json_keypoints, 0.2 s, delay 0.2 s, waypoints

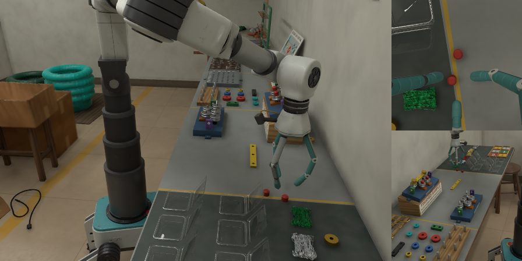R 456 -485 59, 0 1 -100, 82 58 0, 48, tips 0 -30 199, 27 15 199, -27 16 200. Base. Camera 102 -1157 544, 15 89 -42, 99 -16 0
{"arm": {"points": [456.7, -486.1, 178.9, 428.3, -504.9, 58.9, 484.3, -465.4, 59.0], "thumb": [0.0, -30.3, 199.2], "index": [26.7, 14.9, 199.3], "middle": [-26.7, 15.7, 199.6]}, "base": [0.0, 0.0, 0.000]}

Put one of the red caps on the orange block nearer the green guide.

{"arm": {"points": [458.2, -496.4, 148.8, 430.6, -516.2, 28.8, 486.7, -476.9, 28.9], "thumb": [0.0, -30.4, 199.2], "index": [26.3, 15.0, 199.6], "middle": [-26.8, 15.7, 199.5]}, "base": [0.2, -0.1, 0.000]}
